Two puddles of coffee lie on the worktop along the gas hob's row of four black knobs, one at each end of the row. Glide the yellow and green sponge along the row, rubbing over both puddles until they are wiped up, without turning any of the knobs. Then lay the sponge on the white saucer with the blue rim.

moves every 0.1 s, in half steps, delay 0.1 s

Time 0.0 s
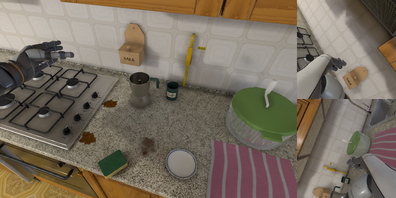C545 R535600263467483593590523536096t515488623i521606624m504606625r487607622l472604602e487636167 L438567365578514562563486424096t515512623i521394624m504394625r487393622l472396602e370603329

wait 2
L501506502497502504500
L505514504496504509500
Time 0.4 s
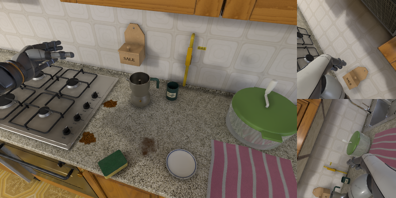C545 R535600263467483593590523536096t515488623i521606624m504606625r487607622l472604602e487636167 L438567365578514562563486424096t515512623i521394624m504394625r487393622l472396602e370603329

L508522507494506514500
L511532508491508521500e504504500
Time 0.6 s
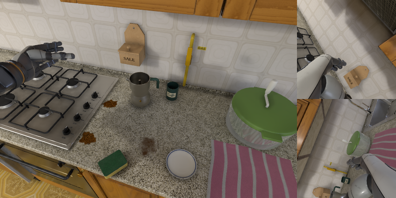C545 R535600263467483593590523536096t515488623i521606624m504606625r487607622l472604602e487636167 L438568365578517560562487423096t515512623i521394624m504394625r487393622l472396602e370603329

L513540507487510527500e506512503
L515548508485516533500e510512502
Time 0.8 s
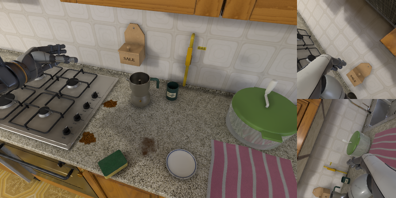C545 R535600263467483593590523536096t515488623i521606624m504606625r487607622l472604602e487636167 L440572366578525557561489421096t515512623i521394624m504394625r487393622l472396602e370604329

L517556507483520536500e507512501
L520564503482526539500e506512499
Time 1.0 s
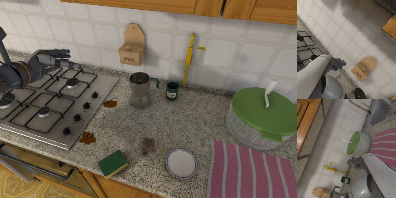C545 R535600263467483593590523536096t515488623i521606624m504606625r487607622l472604602e487636167 L441576366578534553559491419096t515512623i521394624m504394625r487393622l472396602e371605330

L523568497481532542500e512514501
L524572490480538544500e517514502
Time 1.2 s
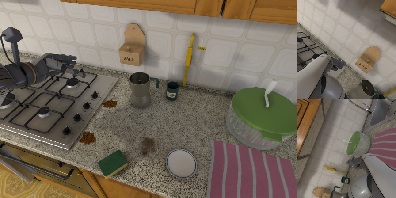C545 R535600263467483593590523536096t515488623i521606624m504606625r487607622l472604602e487636167 L443585366576552540550494414096t515512623i521394624m504394625r487393622l472396602e372607329

L524576485480544544500e514516501
L525576478479550542500e514516501
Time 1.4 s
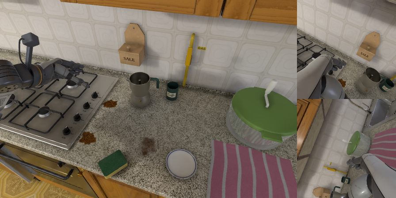C545 R535600263467483593590523536096t515488623i521606624m504606625r487607622l472604602e487636167 L446591365572563529542494409096t515512623i521394624m504394625r487393622l472396602e374608330

L524574469479558542500e520516503
L525570462481566537500e522516502
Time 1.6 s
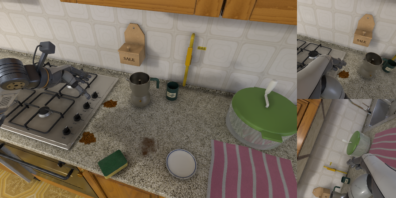C545 R535600263467483593590523536096t515488623i521606624m504606625r487607622l472604602e487636167 L449603362562578507521492403096t515512623i521394624m504394625r487393622l472396602e375610330

L526566455481572533500e522518502
L523560449483576527500e524516503
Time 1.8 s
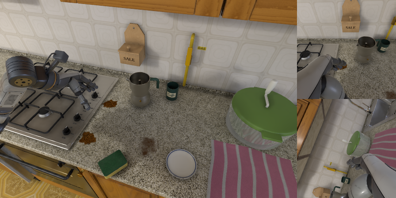C545 R535600263467483593590523536096t515488623i521606624m504606625r487607622l472604602e487636167 L451611357549586487498486401096t515512623i521394624m504394625r487393622l472396602e377612330

L521552446484580522500e527516504
L519544447485582515500e527514504
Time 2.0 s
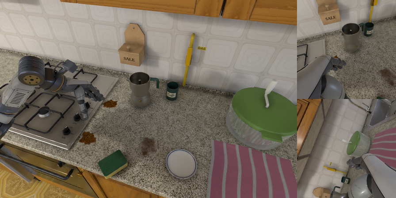C545 R535600263467483593590523536096t515488623i521606624m504606625r487607622l472604602e487636167 L453618350533589469472477407096t515512623i521394624m504394625r487393622l472396602e380614331

L519536447488584507500e529514503
L518528448488584499500e531512504
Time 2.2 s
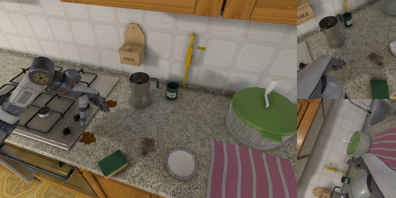C545 R535600263467483593590523536096t515488623i521606624m504606625r487607622l472604602e487636167 L455623344516588456446470421096t515512623i521394624m504394625r487393622l472396602e383615331

L518522448488582495500
L517516450489580488500
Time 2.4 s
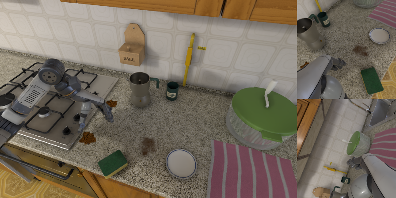C545 R535600263467483593590523536096t515488623i521606624m504606625r487607622l472604602e487636167 L456626338500586449424467444096t515512623i521394624m504394625r487393622l472396602e386616331

L515510456490576481500e530508502
L515508460491572478500e529504503
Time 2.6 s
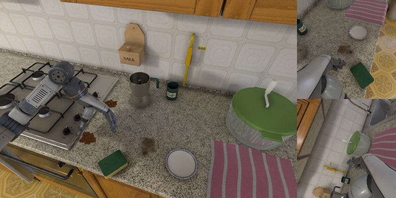C545 R535600263467483593590523536096t515488623i521606624m504606625r487607622l472604602e487636167 L458627333490585448413467464096t515512623i521394624m504394625r487393622l472396602e390617332

L515504465491566475500e529502503
L515500469490560473500e527500504
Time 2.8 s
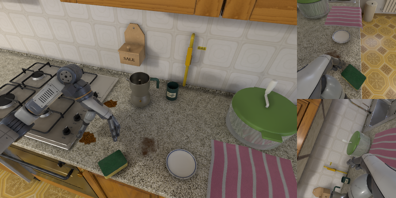C545 R535600263467483593590523536096t515488623i521606624m504606625r487607622l472604602e487636167 L459628328481584448404474492096t515512623i521394624m504394625r487393622l472396602e393618332

L515498472490556472500e526502502
L515498476491550471500e524500503
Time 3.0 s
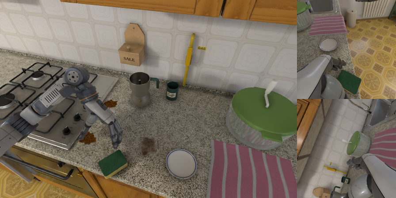C545 R535600263467483593590523536096t515488623i521606624m504606625r487607622l472604602e487636167 L461628324476584451403486522096t515512623i521394624m504394625r487393622l472396602e396618333

L514496479492542472500e522498502
L513496482493536474500e519498501
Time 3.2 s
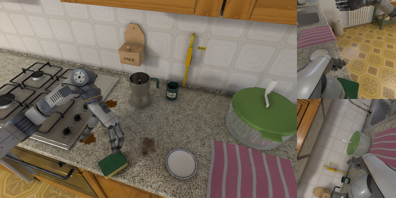C545 R535600263467483593590523536096t515488623i521606624m504606625r487607622l472604602e487637167 L463628321476585453409497541096t515512623i521394624m504394625r487393622l472396602e399618333

L512496485494530476500e517496502
L510496488494524480500e514498501
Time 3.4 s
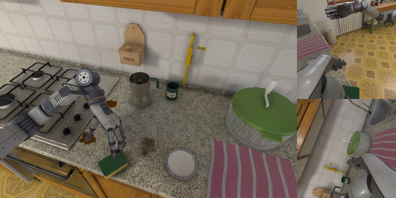C545 R535600263467483593590523536096t515488623i521606624m504606625r487607622l472604602e487636167 L464628319478586454416507553096t515512623i521394624m504394625r487393622l472396602e401618333

L507496492494520485500e512498501
L506498495496514488500e510498502
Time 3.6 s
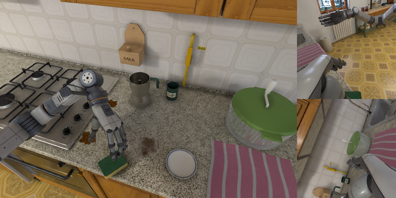C545 R535600263467483593590523536096t515488623i521606624m504606625r487607622l472604602e487636167 L466627318481587454422515561096t515512623i521394624m504394625r487393622l472396602e403618333

L504498495498508492500e505498502
hold
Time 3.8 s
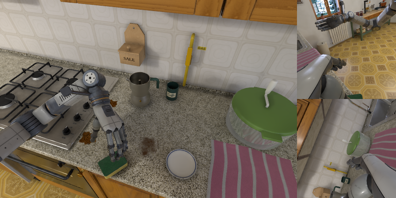C545 R535600263467483593590523536096t515488623i521606624m504606625r487607622l472604602e487636167 L466627317482587454427519565096t515512623i521394624m504394625r487393622l472396602e404617333

L502498499499502498500
hold
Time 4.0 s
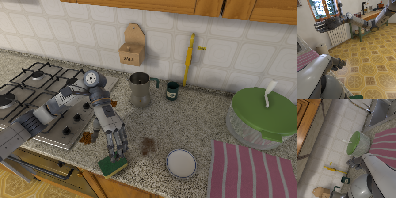C545 R535600263467483593590523536096t515488623i521606624m504606625r487607622l472604602e487637167 L467627317483587454428521566096t515512623i521394624m504394625r487393622l472396602e404617333

L500500500500500500500
hold
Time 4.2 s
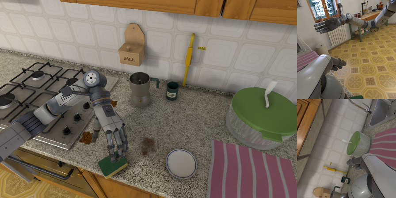C545 R535600263467483593590523536096t515488623i521606624m504606625r487607622l472604602e487637167 L467627317483587454429521567096t515512623i521394624m504394625r487393622l472396602e404617333

L501508502t500496501i500505501m500505500r500505500l500503502
L502524504e489496501
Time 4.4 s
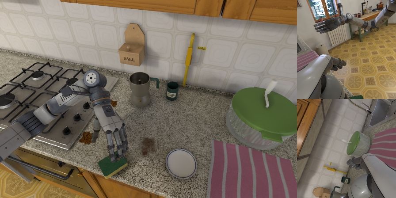C545 R535600263467483593590523536096t515488623i521606624m504606625r487607622l472604602e487636167 L467627317483587454428521567096t515512623i521394624m504394625r487393622l472396602e404617333

L503544505i500504501m500505500r500505500l500503502e485496501
L502566508t500495501i500502500m500500501l500502501
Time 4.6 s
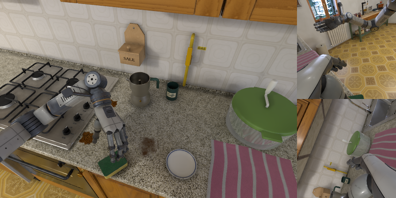C545 R535600263467483593590523536096t515488623i521606624m504606625r487607622l472604602e487636167 L467629317483587454428521567096t515509624i521399625m504397625r488397622l472398604e404617333

L503580510t500498500i500501500m500501500
L505580509
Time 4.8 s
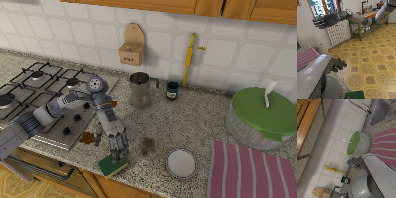C545 R535600263467483593590523536096t515488623i521606624m504606625r487607622l472604602e487636167 L467636318483587454428521567093t515507624i521400625m504399625r488399622l472399604e402618333

L504574507
L503562505
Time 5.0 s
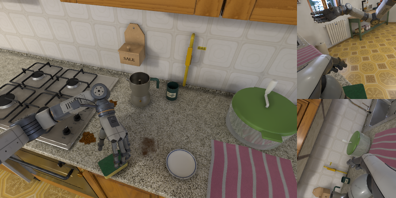C545 R535600263467483593590523536096t515488623i521606624m504606625r487607622l472604602e487636167 L468643319483587454428521566091t515505624i521401625m504399626r488399622l472400605e402621332

L501550502
L500540500
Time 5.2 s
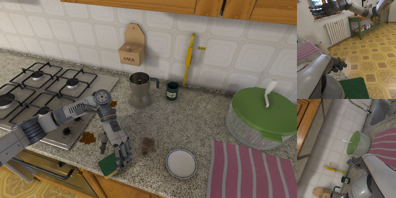C545 R535600263467483593590523536096t515488623i521606624m504606625r487607622l472604602e487636167 L468652319483587454428521566091t515506624i521400625m504400625r488399622l472400605e403623330

L500526500
L500512500
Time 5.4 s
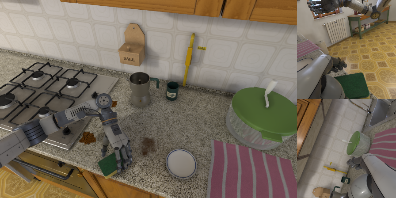C545 R535600263467483593590523536096t515488623i521606624m504606625r487607622l472604602e487636167 L468656319483587454428521566091t515506624i521400625m504400625r488399622l472400605e403624329

hold
hold
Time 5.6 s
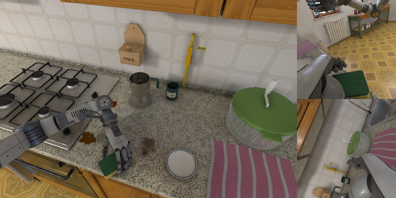C545 R535600263467483593590523536096t515488623i521606624m504606625r487607622l472604602e487636167 L468658319483587454428521566091t515506624i521400625m504400625r488399622l472400605e403625329

hold
hold
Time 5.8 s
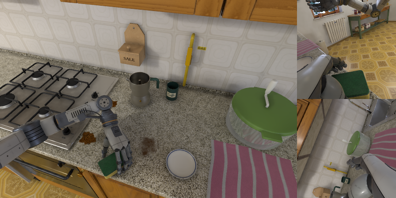C545 R535600263467483593590523536096t515488623i521606624m504606625r487607622l472604602e487636167 L468658319483587454428521567091t515506624i521400625m504400625r488399622l472400605e403625329

Lt500488500i500511500m500511500r500511500l500505503
Lt500487500i500512500m500512500r500512500l501506503
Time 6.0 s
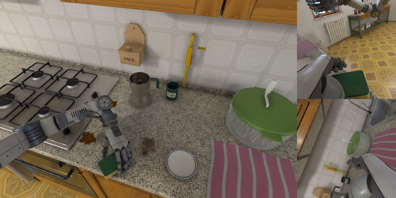C545 R535600263467483593590523536096t515488623i521606624m504606625r487607622l472604602e487636167 L468658319483587454428521566091t515506624i521400625m504400625r488399622l472400605e403625329

Lt500488500i500511500m500512500r500512500l501507503
Lt500488500i500511500m500512500r500512500l501508503
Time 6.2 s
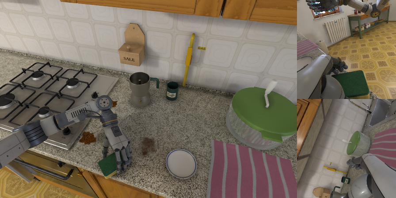C545 R535600263467483593590523536096t515488623i521606624m504606625r487607622l472604602e487636167 L468658319483587454428521566073t515497624i521409626m504408625r488408622l472404606e403625329

Lt499489500i500511500m500512500r500512500l500510502
Lt499495500i500501500m500500499r500506500l500509501
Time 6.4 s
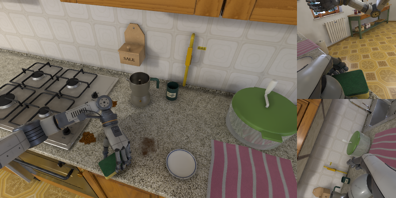C545 R535600263467483593590523536096t515488623i521606624m504606625r487607622l472604602e487636167 L468658319483587454428521566064t516493624i521415626m504414625r487413622l473408608e403625329

Lt500490499i500502499m500500499r500505500l500508500
Lt500489499i500502500m500501500r500504500l500505500
